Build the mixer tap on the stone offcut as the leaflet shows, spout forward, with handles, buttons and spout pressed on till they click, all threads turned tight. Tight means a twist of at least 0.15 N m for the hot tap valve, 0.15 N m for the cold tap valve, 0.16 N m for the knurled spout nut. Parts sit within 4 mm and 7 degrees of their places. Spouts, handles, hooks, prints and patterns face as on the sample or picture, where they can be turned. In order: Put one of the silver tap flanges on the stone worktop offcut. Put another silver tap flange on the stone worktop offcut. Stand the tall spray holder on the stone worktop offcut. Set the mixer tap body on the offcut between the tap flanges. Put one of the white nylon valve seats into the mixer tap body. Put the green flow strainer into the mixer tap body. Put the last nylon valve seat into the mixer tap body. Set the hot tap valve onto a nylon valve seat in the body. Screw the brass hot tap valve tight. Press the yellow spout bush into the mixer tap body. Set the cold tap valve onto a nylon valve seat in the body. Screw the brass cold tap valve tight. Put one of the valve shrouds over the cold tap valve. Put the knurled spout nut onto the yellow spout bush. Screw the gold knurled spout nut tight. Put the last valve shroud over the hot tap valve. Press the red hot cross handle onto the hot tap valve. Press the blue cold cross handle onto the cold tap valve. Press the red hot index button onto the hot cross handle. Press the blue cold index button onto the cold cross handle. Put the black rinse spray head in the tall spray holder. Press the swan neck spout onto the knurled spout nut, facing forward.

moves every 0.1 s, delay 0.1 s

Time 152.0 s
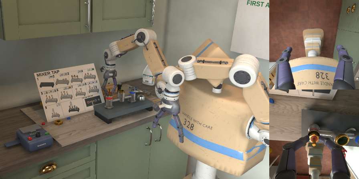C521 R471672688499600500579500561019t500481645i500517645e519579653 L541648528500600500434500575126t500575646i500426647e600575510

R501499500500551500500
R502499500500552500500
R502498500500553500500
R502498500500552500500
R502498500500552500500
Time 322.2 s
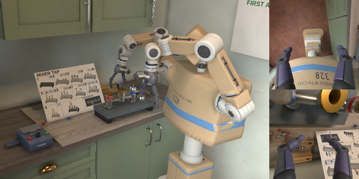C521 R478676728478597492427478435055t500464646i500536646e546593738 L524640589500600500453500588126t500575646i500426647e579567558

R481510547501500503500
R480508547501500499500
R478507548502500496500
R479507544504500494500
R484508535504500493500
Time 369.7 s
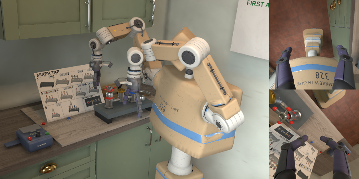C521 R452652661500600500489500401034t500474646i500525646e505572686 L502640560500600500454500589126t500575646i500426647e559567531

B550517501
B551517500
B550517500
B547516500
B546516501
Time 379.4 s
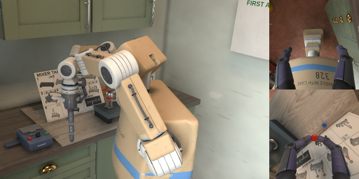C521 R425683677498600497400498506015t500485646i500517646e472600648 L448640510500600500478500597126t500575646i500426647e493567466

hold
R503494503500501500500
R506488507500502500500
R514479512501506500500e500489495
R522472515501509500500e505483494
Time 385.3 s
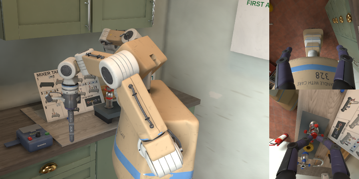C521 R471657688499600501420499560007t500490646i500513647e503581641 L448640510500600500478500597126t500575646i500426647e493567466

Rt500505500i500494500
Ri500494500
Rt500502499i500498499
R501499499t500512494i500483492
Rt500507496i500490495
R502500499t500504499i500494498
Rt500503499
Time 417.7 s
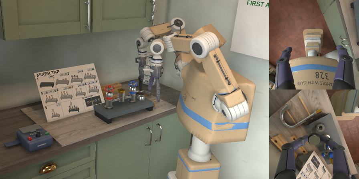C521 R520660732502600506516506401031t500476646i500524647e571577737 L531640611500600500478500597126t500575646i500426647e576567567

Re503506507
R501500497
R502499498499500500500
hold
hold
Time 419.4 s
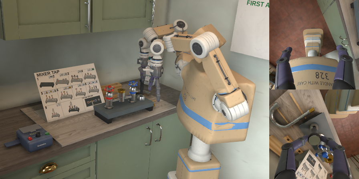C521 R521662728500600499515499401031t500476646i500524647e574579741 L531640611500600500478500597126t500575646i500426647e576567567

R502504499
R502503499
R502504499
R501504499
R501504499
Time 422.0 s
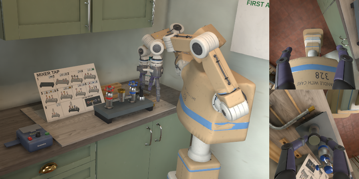C521 R521674728499600499515499401031t500476646i500524646e571586745 L531640611500600500478500597126t500575646i500426647e576567567

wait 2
R502499499t500508498i500488496
Rt500499500i500499500
Rt500498500i500502500
Rt500496500i500504500
Rt500494500i500506500
hold
Ri500503500
Ri500501500
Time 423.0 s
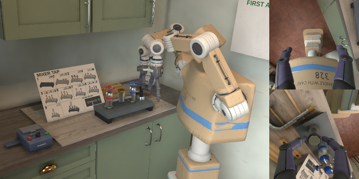C521 R521674728499600499515499401044t500469646i500530647e571586745 L531640611500600500478500597126t500575646i500426647e576567567

R502495499
R502490499
R501481501499497500500t500503500i500496500
R500471503499492500500t500508499i500489498
R499471511499484500500t500504499i500495499
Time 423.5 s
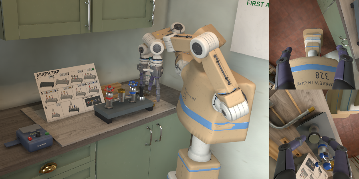C521 R521670728499600499517499402045t500469646i500530647e572584744 L531640611500600500478500597126t500575646i500426647e576567567

R498479524498474500500t500499500i500502500
R497492531496468500500i500505501
R497501531496466500500
R498508527497466501500
R499513523497466501500
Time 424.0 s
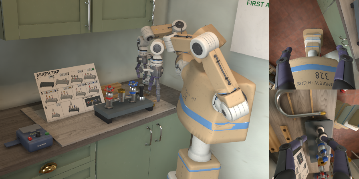C521 R519662741501600493560494420040t500471646i500528646e573580741 L531640611500600500478500597126t500575646i500426647e576567567

R500517519497467501500
R499519517497467502500
R499520516496466502500
R499520515496466502500
R499521515496467502500
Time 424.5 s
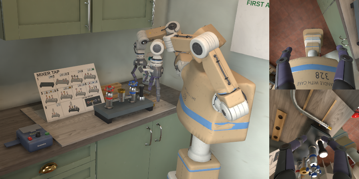C521 R518672752506599487596491472041t500471646i500529646e565583742 L531640611500600500478500597126t500575646i500426647e576567567

R499522514495467502500
R499524514495467502500
R498525514494466503500
R498527514494469503500
R499529513495472503500
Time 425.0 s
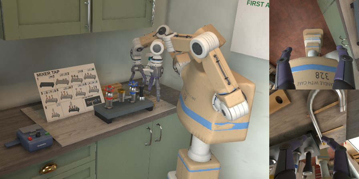C521 R516686760513598482594494535041t500471646i500529646e552590742 L531640611500600500478500597126t500575646i500426647e576567567

R500525510496478502500
R500518505497485502500
R501509501499493501500
R502502500500497501500
hold
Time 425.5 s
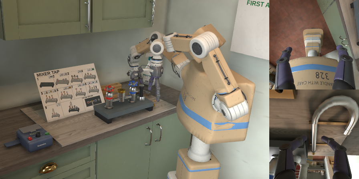C521 R515698765517596480576500565041t500471646i500529646e544599742 L531640611500600500478500597126t500575646i500426647e576567567

R501498498
hold
R502501499
R502505500
R502511500t500505500i500495500
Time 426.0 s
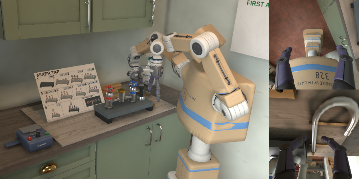C521 R515699765517597480575500566041t500471646i500529646e544599742 L531640611500600500478500597126t500575646i500426647e576567567

R501516500
R502517499t500505500
R502514499t500501500i500499500
R502508499t500507498i500489497
Rt500502500i500497500
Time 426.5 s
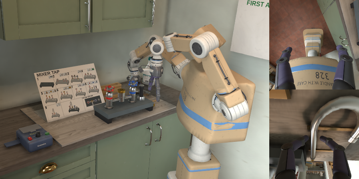C521 R515707765517597480575500566031t500476646i500524646e542605744 L531640611500600500478500597126t500575646i500426647e576567567

Rt500509497i500487496
Rt500502501i500499501
R502498499500501500500t500502501i500499501
Rt500502500i500496500
Rt500513494i500480491
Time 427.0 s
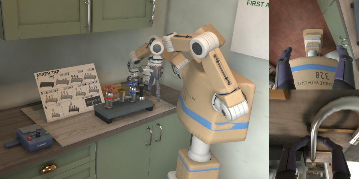C521 R515708765517597480576500565019t500482645i500517646e542605744 L531640611500600500478500597126t500575646i500426647e576567567

Rt500522489i500468482
Rt500523488i500467480
Rt500524488i500466480
hold
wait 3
R501497499
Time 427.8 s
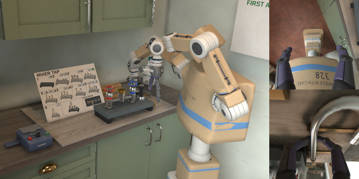C521 R515708765517597480576500565013t500484644i500514645e542605744 L531640611500600500478500597126t500575646i500426647e576567567

hold
hold
R502491498
R503484499
R508477503502502498500
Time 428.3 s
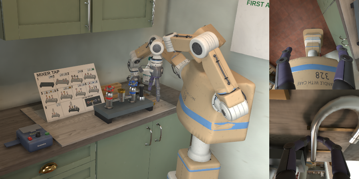C521 R515706765517597480576501565013t500484644i500514645e542605744 L531640611500600500478500597126t500575646i500426647e576567567

R515472509504506496500
R524468516507511493500t500521490i500464479
R532466521510515490500i500463477
R535467524513518487500
R535468524516520485500
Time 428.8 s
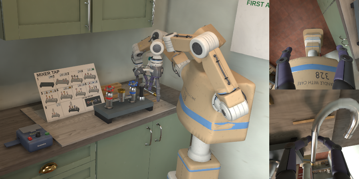C521 R527691774525596488586484549013t500486643i500516646e546595742 L531640611500600500478500597126t500575646i500426647e576567567

R533468524520521484500
R533468524523522484500
R532468523526521485500
R531470521527520485500
R529471520528519486500
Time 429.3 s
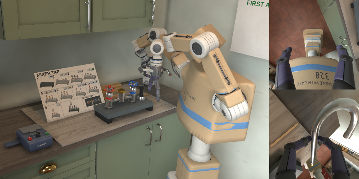C521 R544675788549587510587451500013t500486643i500516646e542590735 L531640611500600500478500597126t500575646i500426647e576567567

R527470520530518488500t500519491i500462476
R527470519531516490500
R527469519533515491500
R527467519534513492500
R527465520534512494500
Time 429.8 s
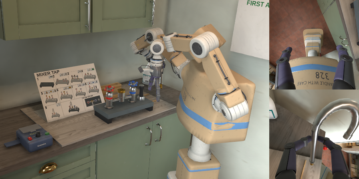C521 R559659800570563534569453445013t500486643i500516646e536591731 L531640611500600500478500597126t500575646i500426647e576567567

R526463521534510496500
R526461521533509498500
R525459520531507500500
R524456520529505501500e501500501
R520457517524503501500e500499500
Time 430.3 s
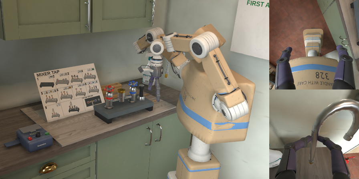C521 R572638812579534551555495417013t500486644i500515646e537590731 L531640611500600500478500597126t500575646i500426647e576567567

R516461514518502501500
R511470510512501501500
R507480506507501501500
R504490501
hold
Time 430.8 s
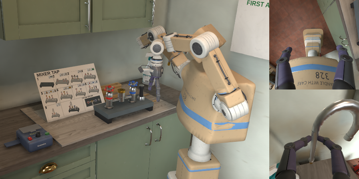C521 R578622819580523555552518417013t500486644i500515646e539588731 L531640611500600500478500597126t500575646i500426647e576567567

R502498498500500499500t500519491i500462475
hold
hold
B503503501
B509509504
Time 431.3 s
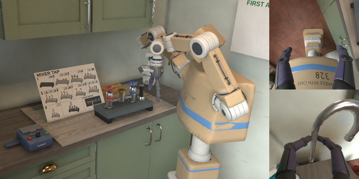C521 R578622819580522555552518417013t500486644i500515646e539588731 L531640611500600500478500597126t500575646i500426647e576567567

B515516507
B521523510
B527529512
B532534514
B537539517
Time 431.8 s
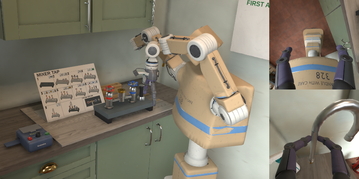C521 R564622804579522558555518418013t500486644i500515646e529588718 L524640595500600500474500597126t500575646i500426647e571567554

B540544519
B542546520
B546550521
B547551522
B547551522
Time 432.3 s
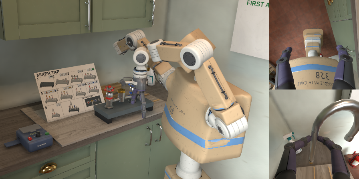C521 R534622771574522563561518423013t500486644i500515646e507588684 L509640560500600500467500595126t500575646i500426647e560567524

B548552522
B546550521
B543547520
B542545519
B539542518
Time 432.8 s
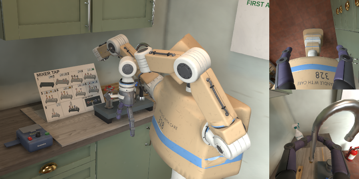C521 R505623734569522569567518428013t500485644i500515646e484588644 L497640521500600500460500592126t500575646i500426647e550567489

B533536515
Rt500519492i500462474 B529531513
B524525511
B518519508
B511512505
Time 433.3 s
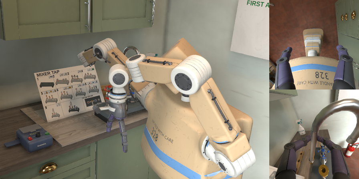C521 R487622707565522573570518431013t500484645i500514645e471589615 L491640495500600500455500589126t500575646i500426647e545567464

Rt500523489i500465477
Rt500525488i500468480
hold
hold
hold
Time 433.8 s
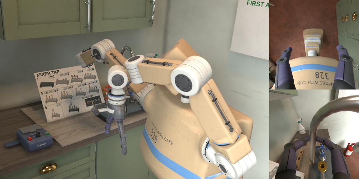C521 R486623705565522573571518432012t500482646i500511642e469589611 L490640493500600500455500589126t500575646i500426647e544567460

hold
Rt500526487i500469482
hold
hold
hold
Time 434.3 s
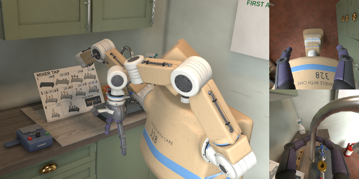C521 R486622705565522573571518432013t500482646i500511643e469588610 L490640492500600500455500589126t500575646i500426647e544567460

R503498497497502498500
R504499495494505496500
R505501494490509493500
R505502494487512491500e479544506
R504501495488510493500e482542506
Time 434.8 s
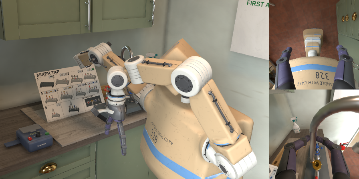C521 R487623703573524563564505424013t500482646i500511643e465594611 L490640492500600500455500589126t500575646i500426647e544567460

R503500495492506496500
R504499495496503498500t500526486i500470483
hold
hold
hold
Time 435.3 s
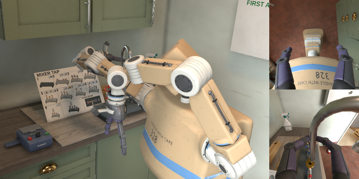C521 R487624701580525555558493419013t500482646i500512643e461605613 L490640492500600500455500589126t500575646i500426647e545567459

hold
hold
hold
R504499498
hold
hold
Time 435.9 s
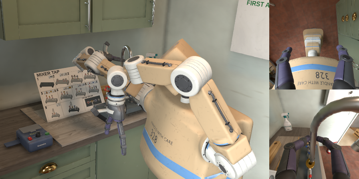C521 R488624701580525555558493419013t500483646i500512643e461605613 L490640492500600500455500589126t500575646i500426647e544567460

R502498498
hold
hold
R504498498500497500500
R504498498501493500500
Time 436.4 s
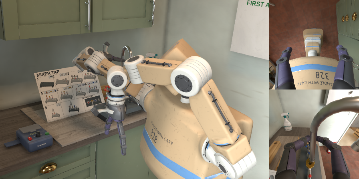C521 R487624701580525555558493419013t500483646i500512643e461605612 L490640492500600500455500589126t500575646i500426647e544567460

R504497496502488501500
R503498496502485501500
R502498497502487501500
R502498498502490501500e513480497
hold
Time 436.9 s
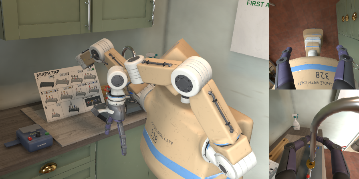C521 R488624700566524571573497432013t500483645i500512644e468587607 L490640492500600500455500589126t500575646i500426647e544567460

R502499499500498500500
hold
hold
R502497499t500526486i500469484
hold
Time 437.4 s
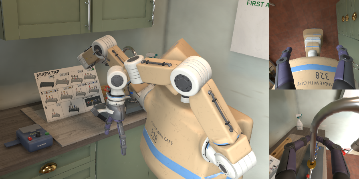C521 R488624700562524575577498436013t500483645i500512644e470583607 L490640492500600500455500589126t500575646i500426647e544567460

hold
R502500499i500467481
R502502499500501500500
R502504500t500523489i500465479
R502504500500501500500
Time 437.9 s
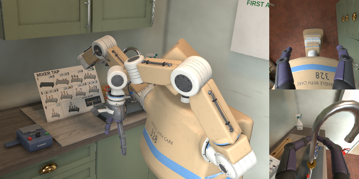C521 R488625700563524574577498436013t500485644i500515646e470584607 L490640492500600500455500589126t500575646i500426647e544567460

R502504500
R502503499500501500500
R502503499
R502504499
R502504499
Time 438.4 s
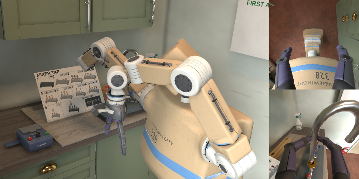C521 R488628701564524573576498434013t500485644i500515646e469586608 L490640492500600500455500589126t500575646i500426647e544567460

R502503499
R502504499
R502498500
R501498500
hold
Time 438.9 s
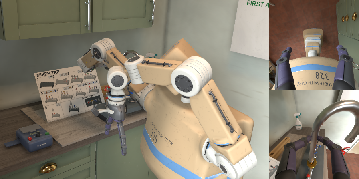C521 R488629700564523573575499434013t500485644i500515646e469587609 L490640492500600500455500589126t500575646i500426647e544567460

Rt500522489i500464478
hold
hold
R502494499
R502490500
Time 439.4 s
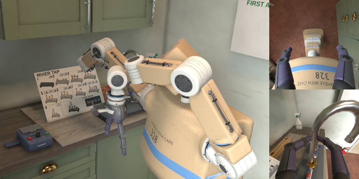C521 R488629700564523573576498434013t500485644i500515646e469587609 L490640492500600500455500589126t500575646i500426647e544567460

R502488499
R502488499
hold
R502496499
hold
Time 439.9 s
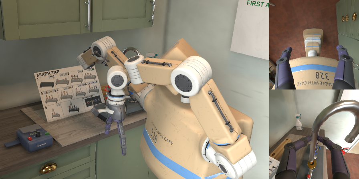C521 R488625701564524573575498434013t500485644i500515646e469585608 L490640492500600500455500589126t500575646i500426647e544567460

hold
hold
R502497499499504499500
R501498500499508498500
R500500502498513497500
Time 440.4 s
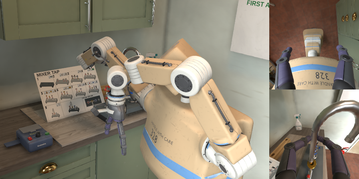C521 R488625700566524571574498433013t500485644i500515646e469586608 L490640492500600500455500589126t500575646i500426647e544567460

R500501503497517497500
R501501503498515498500e484562516
R501499502499510499500
R501497499
R502497497500501500500
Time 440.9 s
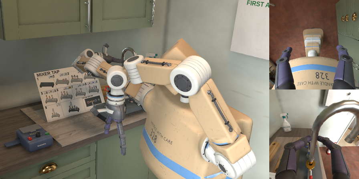C521 R487626702582523552555492417013t500485644i500515646e460611615 L490640492500600500455500589126t500575646i500426647e544566459

R503497497
Rt500521490i500464477
hold
hold
hold
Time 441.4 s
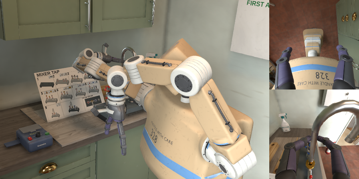C521 R487626701583523551554493416013t500485644i500515646e460613615 L490640492500600500455500589126t500575646i500426647e544567459

R503500498
R503502499
R503503499
R503504499
R503504498
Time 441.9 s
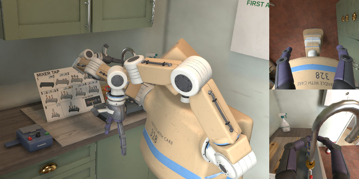C521 R487627702583523552554493416013t500485644i500515646e460613616 L490640492500600500455500589126t500575646i500426647e544566459

R503504498
R502503498
R503503499
R503503499
R503504498
